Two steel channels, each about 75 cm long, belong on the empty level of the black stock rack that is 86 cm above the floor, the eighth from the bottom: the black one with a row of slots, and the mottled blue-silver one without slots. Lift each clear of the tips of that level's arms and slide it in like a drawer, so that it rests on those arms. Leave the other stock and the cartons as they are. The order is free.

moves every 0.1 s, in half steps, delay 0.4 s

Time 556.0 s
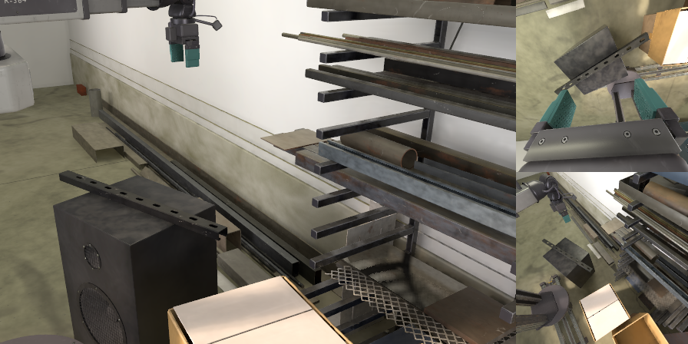C522 R447566614500600500553500415094e431518596

hold
R500502500
R500506500
R500514500e500514500
R500522500e500522500
R500530500e500530500
R500536500e500536500
R500544500e500542500
R500550500e500546500
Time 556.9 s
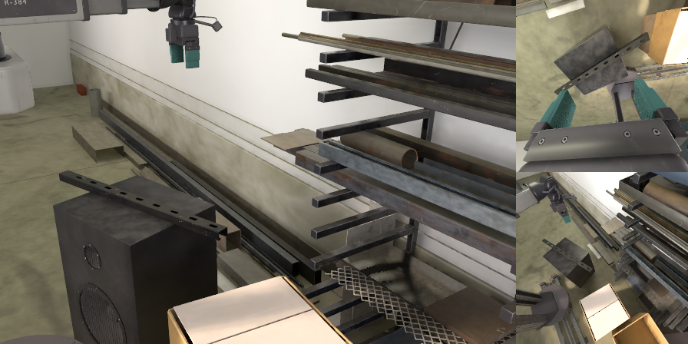C522 R447568614500600500553500415094e431519595

R500556500e500550500
R500562500e500550500
R500562500e500548500
R500562500e500548500
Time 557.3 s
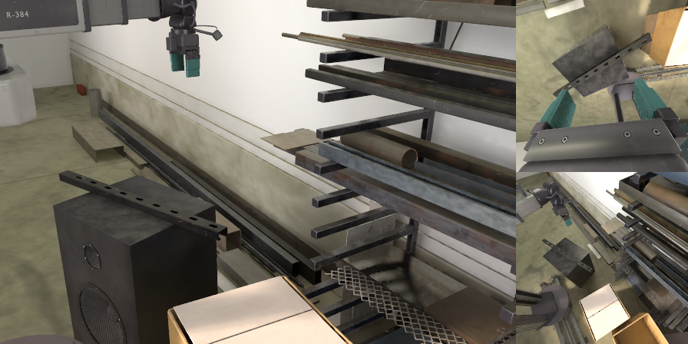C522 R447573614500600500553500415094e431526595

R500562500e500548500
R500562500e500548500
R500560500e500548500
R500562500e500548500
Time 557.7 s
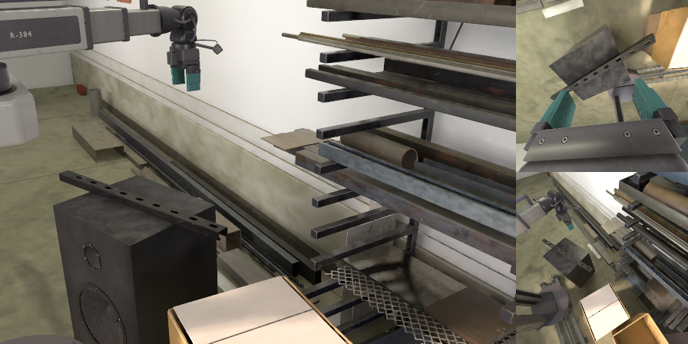C522 R447584614500600500553500415094e431536595

R500562500e500548500
R500564500e500548500
R500560500e500548500
R500560500e500548500
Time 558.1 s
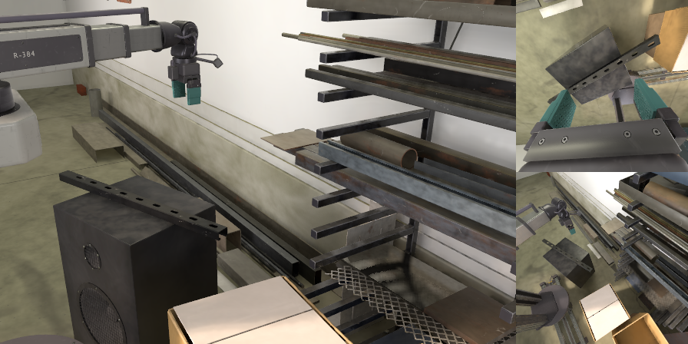C522 R447595614500600500553500415094e431546595

R500562500e500548500
R500562500e500548500
R500562500e500548500
R500564500e500548500
